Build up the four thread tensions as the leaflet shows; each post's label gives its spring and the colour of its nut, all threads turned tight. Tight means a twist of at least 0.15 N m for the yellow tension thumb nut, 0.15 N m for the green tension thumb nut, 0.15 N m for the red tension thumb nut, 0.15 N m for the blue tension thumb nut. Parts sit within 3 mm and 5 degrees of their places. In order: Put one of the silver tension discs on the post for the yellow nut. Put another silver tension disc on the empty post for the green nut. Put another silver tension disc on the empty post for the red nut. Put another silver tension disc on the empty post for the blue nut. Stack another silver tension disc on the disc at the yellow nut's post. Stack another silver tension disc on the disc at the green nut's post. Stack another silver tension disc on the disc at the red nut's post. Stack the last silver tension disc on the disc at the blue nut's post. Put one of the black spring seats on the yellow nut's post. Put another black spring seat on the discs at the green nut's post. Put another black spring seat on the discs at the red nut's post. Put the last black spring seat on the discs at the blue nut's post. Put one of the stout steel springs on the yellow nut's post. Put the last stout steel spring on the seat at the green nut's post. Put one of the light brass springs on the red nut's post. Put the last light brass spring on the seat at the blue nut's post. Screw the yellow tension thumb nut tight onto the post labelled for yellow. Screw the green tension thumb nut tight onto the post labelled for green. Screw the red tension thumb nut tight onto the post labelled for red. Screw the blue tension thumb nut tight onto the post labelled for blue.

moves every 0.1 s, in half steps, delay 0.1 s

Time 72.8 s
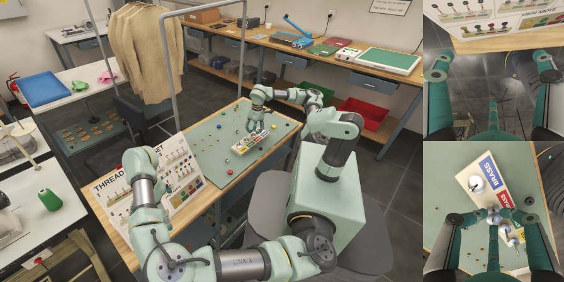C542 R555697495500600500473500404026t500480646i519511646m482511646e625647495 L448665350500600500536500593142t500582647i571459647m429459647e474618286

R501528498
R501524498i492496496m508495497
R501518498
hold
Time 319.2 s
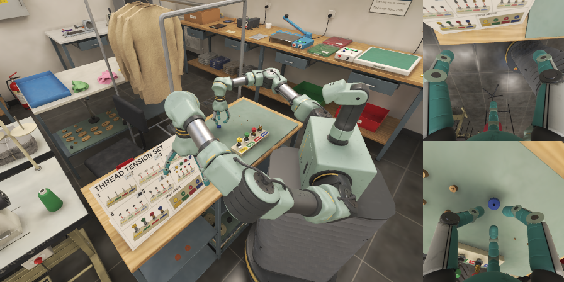C542 R506700525500600500560500580039t500472647i524513646m476514646e576633529 L478635371500600500533500594142t500582647i571459647m429459647e518598316

R496516501500376500500
R500510500500408500500
R501506498500446500500
hold
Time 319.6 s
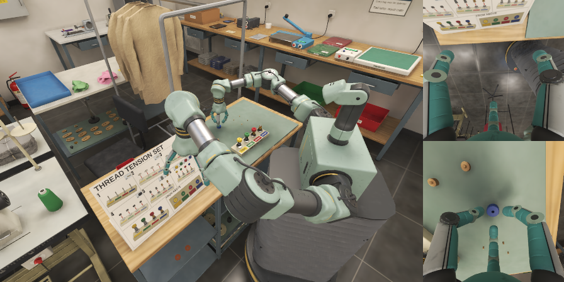C542 R505703525500600500501500600039t500472647i524513646m476514646e575634528 L478635371500600500533500594142t500582647i571459647m429459647e518598316

hold
hold
hold
R501504496
R502514494
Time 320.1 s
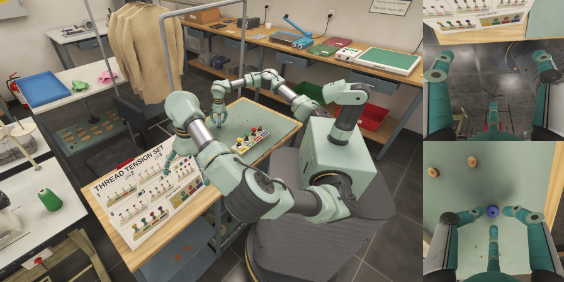C542 R505703525500600500496500600039t500472647i524513646m476514646e575634528 L478635371500600500533500594142t500582647i571459647m429459647e518598316

R502524494
R501528496
R501524498
R502518499t500505500i497499501m503498501
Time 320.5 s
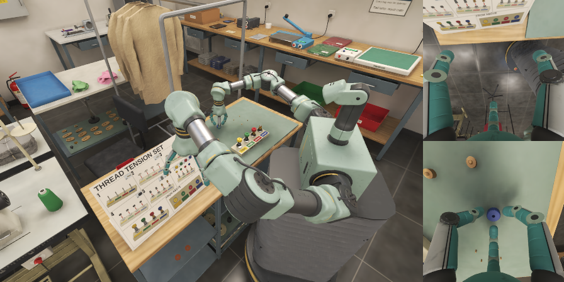C542 R505707525500600500496500600039t500472647i524513646m476514646e574636528 L478635371500600500533500594142t500582647i571459647m429459647e518598316

R502508499499498502500t500512500i490495501m509494501
Rt500512500i490495500m510494500
R502498499500496500500t500502499i497498499m503498499
R501498496500498500500t500504498i493496497m507496497
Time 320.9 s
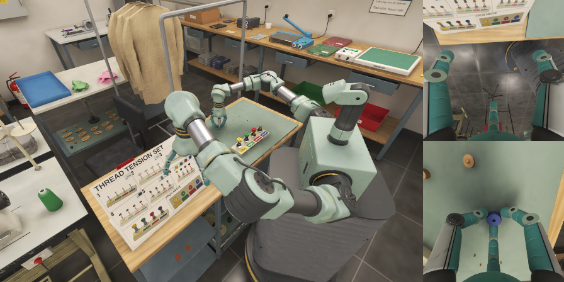C542 R505709525500600500495500600023t500482647i518510648m482510648e575637528 L478635371500600500533500594142t500582647i571459647m429459647e518598316

Rt500509495i488493493m512493493
Rt500513495i484491492m515491492
R502496499
Rm514493493
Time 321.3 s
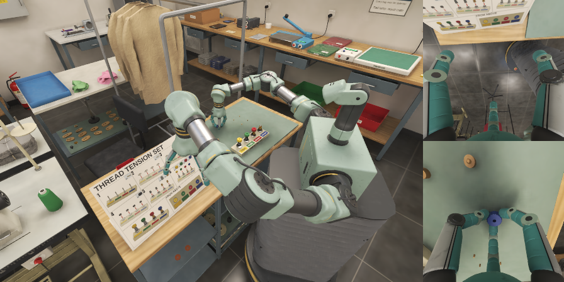C542 R505710525500600500495500600021t500483646i517510646m483509646e575637528 L478635371500600500533500594142t500582647i571459647m429459647e518598316

hold
hold
R502496499
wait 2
R502488499
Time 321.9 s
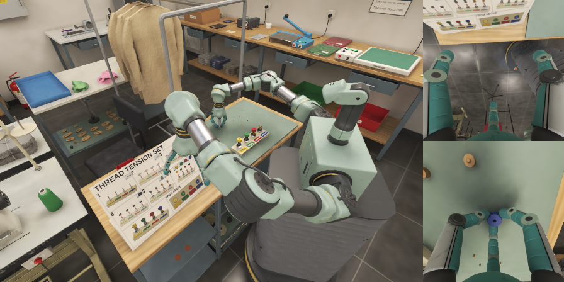C542 R505710525500600500495500600021t500483646i517510646m483509646e575637528 L478635371500600500533500594142t500582647i571459647m429459647e518598316

R502478499500498500500
R507454496500486500500
R519434493500472500500
R553426482500460500500
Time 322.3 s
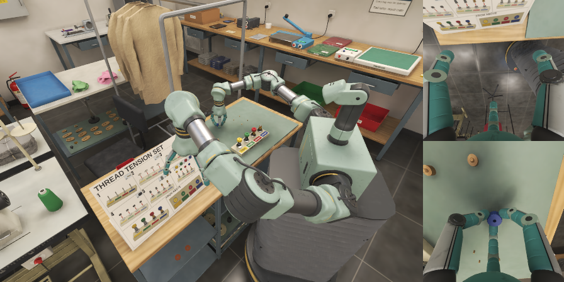C542 R506704525500600500489500599021t500483646i517510646m483509646e576634529 L478635371500600500533500594142t500582647i571459647m429459647e518598316

R589432472500456500500
R619444462500454500500
R633454458500454500500
R636460454501454498500
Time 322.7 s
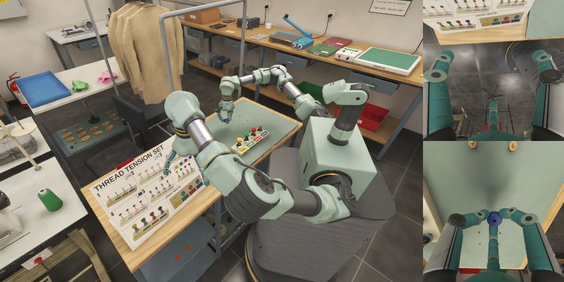C542 R522695520499600500464500593021t500483646i517510646m483509646e591630534 L478635371500600500533500594142t500582647i571459647m429459647e518598316

R638462455501454498500e608498521
R636462454501454498500e608506517
R636462454501456498500
R636466454499456498500
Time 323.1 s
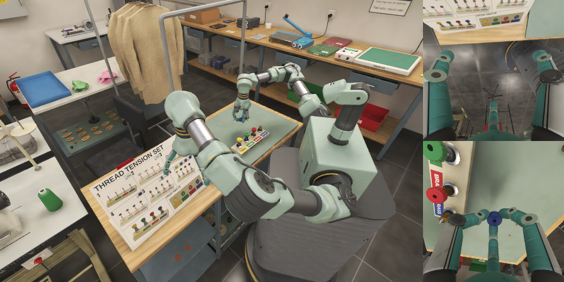C542 R544689513499600500441499581021t500483646i517510646m483509646e610631537 L478635371500600500533500594142t500582647i571459647m429459647e518598316

R631470457501454498500
R615484463499454498500
R593498469501454498500
R561514478501454498500
